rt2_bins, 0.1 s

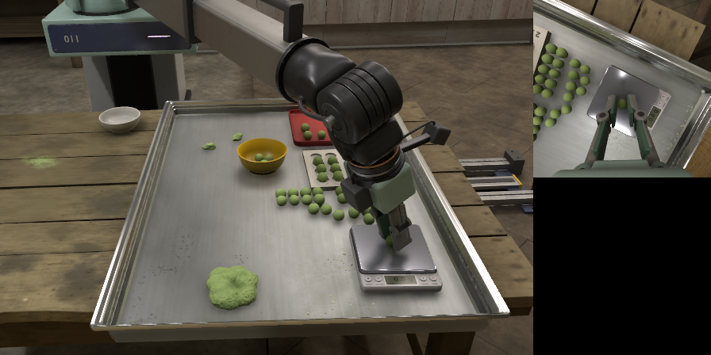R 815 533 46, -16 32 -93, 90 44 -1, 16. Camera 1375 340 494, -85 3 -53, 4 100 -2

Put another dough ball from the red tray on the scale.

0 128 128 128 128 128 128 198
